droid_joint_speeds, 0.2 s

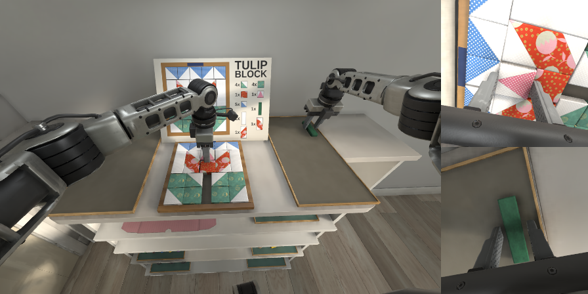R joints 92 42 -115 33 -69 67 -2, 597 -493 29, 20 -4 -98, -18 -98 0, 36. L joints 80 -1 -81 58 76 -93 -39, 509 -41 33, 0 0 -100, -99 14 0, 48. Torso joints 331. Base. Head -11 42. Camera 122 -15 410, 73 -14 -67, -18 -98 0

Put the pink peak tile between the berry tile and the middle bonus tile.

[-0.01, 0.00, 0.01, -0.01, 0.01, 0.00, -0.06, 0.90, 0.00, 0.00, 0.00, 0.00, 0.00, 0.00, -0.05, 0.45, 0.000, 0.000, 0.000, 0.00, 0.00, 0.00]
